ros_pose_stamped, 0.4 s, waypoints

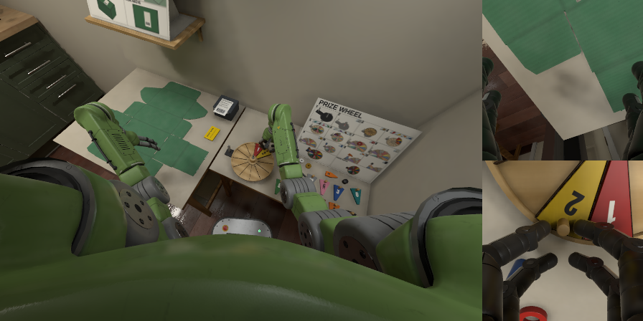R 538 -110 50, -1 1 -100, 38 92 1, 20, tips 19 -18 146, 18 18 146, -18 13 145, -18 -13 145. L 399 485 146, 0 0 -100, 64 -77 0, 126, tips 18 74 147, 18 -74 147, -18 -74 147, -18 74 147. Base. Camera 94 6 794, 43 3 -90, 8 -100 0
right_pose: {position: {x: 0.5379, y: -0.1101, z: 0.0497}, orientation: {x: -0.194, y: -0.981, z: -0.004, w: 0.004}}
right_gripper: {position: 0.0203}
right_thumb: {thumb_x: 0.0185, thumb_y: -0.0181, thumb_z: 0.1463}
right_index: {index_x: 0.0184, index_y: 0.0182, index_z: 0.1463}
right_middle: {middle_x: -0.0184, middle_y: 0.0134, middle_z: 0.1449}
right_ring: {ring_x: -0.0184, ring_y: -0.0135, ring_z: 0.1447}
left_pose: {position: {x: 0.3988, y: 0.4854, z: 0.1461}, orientation: {x: 0.940, y: 0.342, z: 0.000, w: 0.001}}
left_gripper: {position: 0.1261}
left_thumb: {thumb_x: 0.0184, thumb_y: 0.0740, thumb_z: 0.1466}
left_index: {index_x: 0.0184, index_y: -0.0741, index_z: 0.1465}
left_middle: {middle_x: -0.0184, middle_y: -0.0741, middle_z: 0.1465}
left_ring: {ring_x: -0.0184, ring_y: 0.0741, ring_z: 0.1465}
base: {forward: 0.0000, left: 0.0000, turn_left: 0.000}

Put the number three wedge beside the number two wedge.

right_pose: {position: {x: 0.5203, y: -0.1415, z: 0.0897}, orientation: {x: -0.153, y: -0.988, z: -0.004, w: 0.004}}
right_gripper: {position: 0.0290}
right_thumb: {thumb_x: 0.0185, thumb_y: -0.0226, thumb_z: 0.1468}
right_index: {index_x: 0.0184, index_y: 0.0226, index_z: 0.1469}
right_middle: {middle_x: -0.0184, middle_y: 0.0226, middle_z: 0.1469}
right_ring: {ring_x: -0.0184, ring_y: -0.0225, ring_z: 0.1467}
left_pose: {position: {x: 0.3984, y: 0.4852, z: 0.1459}, orientation: {x: 0.940, y: 0.342, z: 0.002, w: 0.000}}
base: {forward: -0.0003, left: 0.0004, turn_left: 0.000}
